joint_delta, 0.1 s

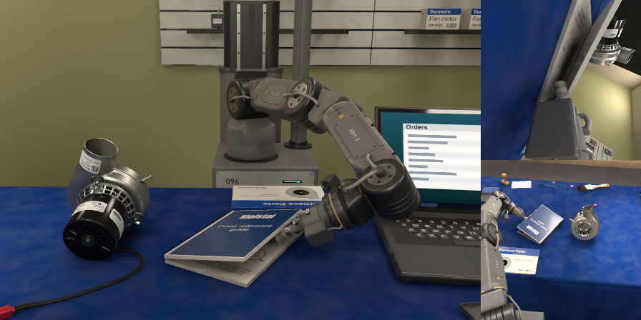R joints -27 80 -32 33 -22 100 -2, 659 37 27, -20 -85 -48, 37 -52 77, 40. Torso joints 345. Camera 1365 -17 355, -96 -1 -27, -1 100 0

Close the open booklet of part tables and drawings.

R501462531542541437534500
